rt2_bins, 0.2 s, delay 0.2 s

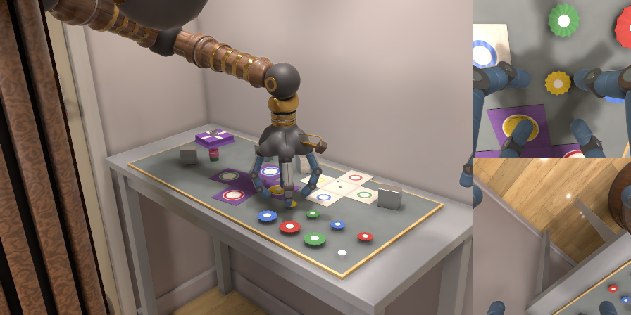R 482 -573 242, 0 0 -100, 0 100 0, 195, tips 0 -110 179, 109 0 179, 0 109 179, -109 0 179. L 520 -6 49, 0 0 -100, -65 -76 -1, 77, tips 0 48 179, 47 0 179, 0 -49 180, -47 0 179. Camera -241 -773 598, 57 72 -39, 76 -64 -7

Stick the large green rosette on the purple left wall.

0 128 128 128 128 128 128 0 128 128 128 128 128 128 128 128 128 128 128 128 112 96 130 128 128 128 153 128 128 128 128 128 128 128 128 128 128 128 128
